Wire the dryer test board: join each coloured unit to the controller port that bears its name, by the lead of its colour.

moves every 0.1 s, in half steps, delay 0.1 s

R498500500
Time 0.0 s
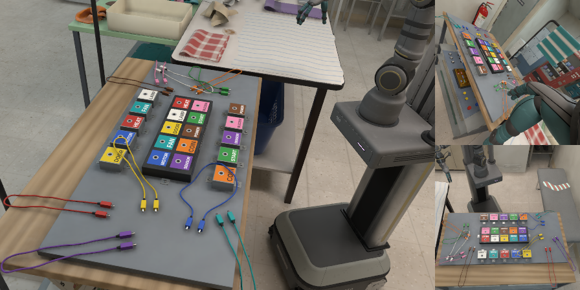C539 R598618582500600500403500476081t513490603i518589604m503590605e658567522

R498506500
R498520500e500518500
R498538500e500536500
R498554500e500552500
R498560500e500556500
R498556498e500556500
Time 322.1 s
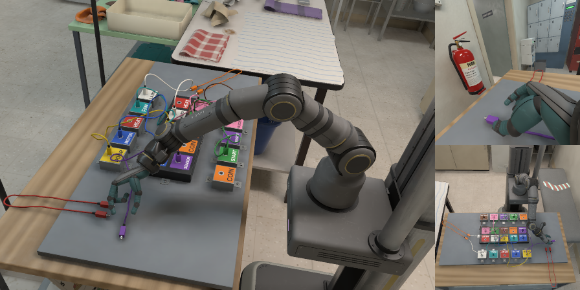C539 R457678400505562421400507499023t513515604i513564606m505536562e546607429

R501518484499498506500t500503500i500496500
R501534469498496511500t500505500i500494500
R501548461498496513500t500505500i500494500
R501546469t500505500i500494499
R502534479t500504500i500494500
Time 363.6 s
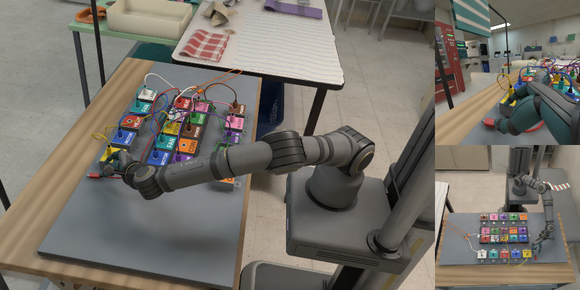C539 R437679437423561517507483598015t513520604i513558605m506537562e545625401

R468544504t501516495i502484495m500500498
R480534503t500504500i500497500m499500500
R488522502t499495502i499507502m500500501
Rt499489503i499511503
Rt500494501i499509502
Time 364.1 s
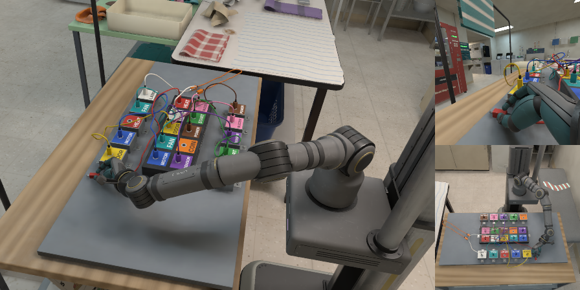C539 R432686437423561517506480598005t513527604i514551604m505537562e541634404

Ri499505500
hold
Rt499498500
Rt499497500i500498500
Ri501497500
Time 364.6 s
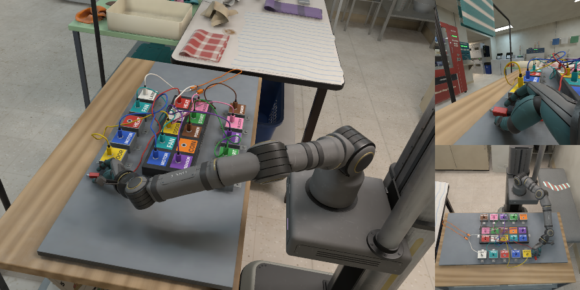C539 R432687437423561517506481598014t514523604i512561605m506537562e540635405

hold
Rt499502501i500495500
Ri500495500
Rt499503500i500495500
Rt499504500i500495500
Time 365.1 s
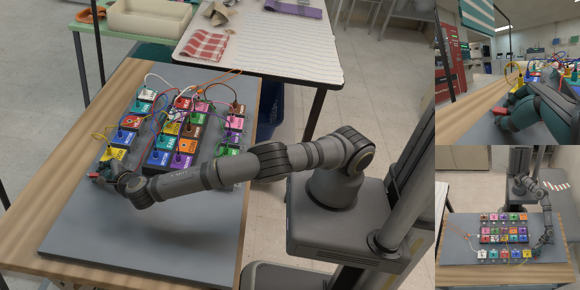C539 R432687437423561517506481598010t514524605i513555605m506537562e540635405

Rt499505500i500495500
Ri500494500
Rt499505500i500499500
Rt499502499i500497499
Rt500509497i502489496m500500499
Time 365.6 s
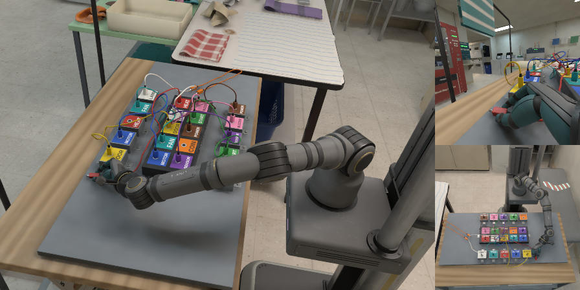C539 R432687437423561517506481598004t514528605i513551606m506537562e540635405

Rt501516494i504481493m500500497
R500500502t501519493i504481492
Rt500512496i500488496m500500497
Rt501510497i495491496m500500497
Rt503510497i494489496
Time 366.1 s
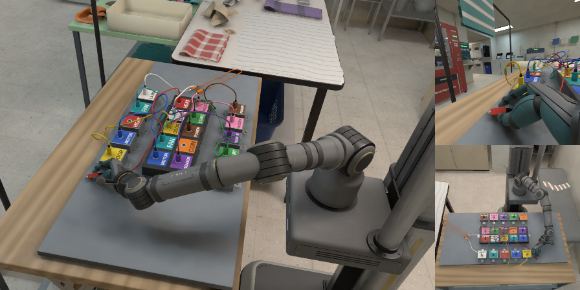C539 R431687437423561517506481598001t513529604i519549606m506537559e540635405

Rt503512496i499487495m500500497
Rt502509497i500490496
Rm500500498
Rm500500498
R502494502t501511496m500500498
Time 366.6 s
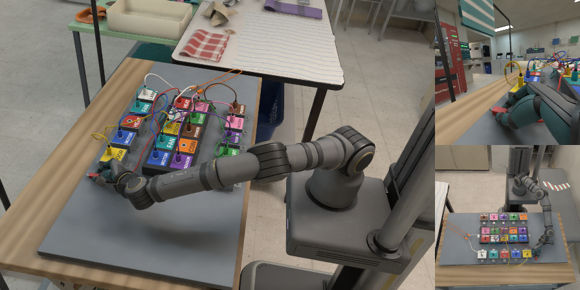C539 R432687437423561517506481598002t515528604i513549605m506537555e540635405

R507470505t500512496i502489496
R514438508499498496500i502488496m500501498
R532398519498492490500e535392500
R552372530497484480500t500513496i502487495e555352513
R572360540497476470500t501515495i503484494e575330536
